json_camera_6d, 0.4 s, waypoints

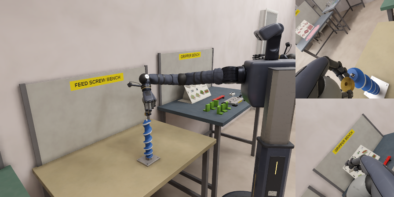R 853 -322 1544, -99 6 15, 12 -32 94, 96, tips 15 -12 123, 21 106 124, 4 106 125, -13 107 122, -28 104 102. L -3 88 1235, 4 96 27, -24 -25 94, 27, tips 15 -26 124, 23 -68 125, 6 -67 125, -10 -43 56, -22 -42 51. Camera 731, -4 -96 -27
{"right": {"position": [0.853, -0.322, 1.544], "rotation": [-0.103, -0.946, -0.306, 0.123, -0.318, 0.940], "gripper": 0.096, "thumb": [0.015, -0.012, 0.123], "index": [0.021, 0.106, 0.124], "middle": [0.004, 0.106, 0.125], "ring": [-0.013, 0.107, 0.122], "little": [-0.028, 0.104, 0.102]}, "left": {"position": [-0.003, 0.088, 1.235], "rotation": [-0.970, 0.102, -0.220, -0.239, -0.250, 0.938], "gripper": 0.027, "thumb": [0.015, -0.026, 0.124], "index": [0.023, -0.068, 0.125], "middle": [0.006, -0.067, 0.125], "ring": [-0.010, -0.043, 0.056], "little": [-0.022, -0.042, 0.051]}}

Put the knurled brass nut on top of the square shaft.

{"right": {"position": [0.854, -0.322, 1.544], "rotation": [-0.103, -0.947, -0.306, 0.123, -0.317, 0.940], "gripper": 0.096, "thumb": [0.015, -0.012, 0.123], "index": [0.021, 0.106, 0.124], "middle": [0.004, 0.106, 0.125], "ring": [-0.013, 0.107, 0.122], "little": [-0.028, 0.104, 0.102]}, "left": {"position": [-0.005, 0.094, 1.220], "rotation": [-0.971, 0.101, -0.218, -0.237, -0.250, 0.939], "gripper": 0.012, "thumb": [0.015, -0.038, 0.121], "index": [0.023, -0.062, 0.124], "middle": [0.006, -0.062, 0.123], "ring": [-0.010, -0.043, 0.056], "little": [-0.021, -0.041, 0.052]}}
